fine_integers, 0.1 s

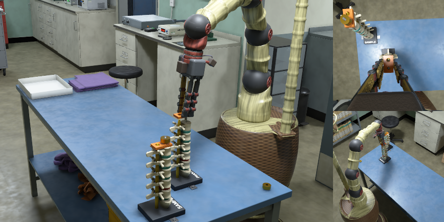R 515 404 278, 13 3 -99, 27 -96 1, 31. Base. Camera 923 1626 749, -25 -90 -35, -96 26 2
51471,40415,27807,-30946,-4248,-2058,3087,0,0,0

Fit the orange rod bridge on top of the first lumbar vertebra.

51423,40220,27089,-30343,-4247,-2641,1897,7,0,-1
